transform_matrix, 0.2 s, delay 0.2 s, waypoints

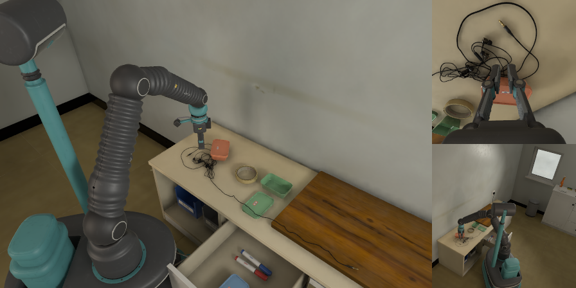R 340 471 462, 0 0 -100, -3 100 0, 12. Camera 399 -596 1282, 0 79 -61, 100 -4 -4
matrix: -1.000 -0.028 -0.002 0.340 -0.028 1.000 0.002 0.471 0.002 0.002 -1.000 0.462; gripper: 0.012

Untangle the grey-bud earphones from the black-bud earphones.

matrix: -0.944 -0.331 -0.001 0.333 -0.331 0.944 -0.001 0.474 0.001 0.000 -1.000 0.460
